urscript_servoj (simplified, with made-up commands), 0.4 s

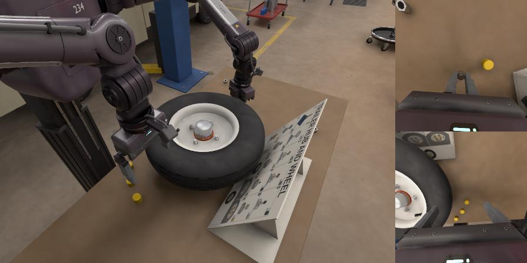R joints 129 44 -125 124 -69 19 0, 397 -178 249, -2 1 -100, -25 -97 0, 110. L joints 93 43 -124 78 -58 8 -6, 534 313 55, 1 -1 -100, 74 -68 1, 18. Torso joints 784. Base. Camera 624 -442 664, -25 66 -71, 95 32 -4
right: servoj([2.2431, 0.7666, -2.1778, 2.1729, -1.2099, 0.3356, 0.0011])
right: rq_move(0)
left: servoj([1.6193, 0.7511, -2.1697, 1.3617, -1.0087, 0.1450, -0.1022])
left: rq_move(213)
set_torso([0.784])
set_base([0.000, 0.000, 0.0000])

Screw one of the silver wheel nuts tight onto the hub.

right: servoj([2.2459, 0.7674, -2.1765, 2.1725, -1.2122, 0.3391, 0.0001])
left: servoj([1.7918, 0.8307, -2.0521, 1.5109, -1.2509, 0.1653, 0.3894])
left: rq_move(235)
set_torso([0.783])
set_base([0.000, 0.000, 0.0003])
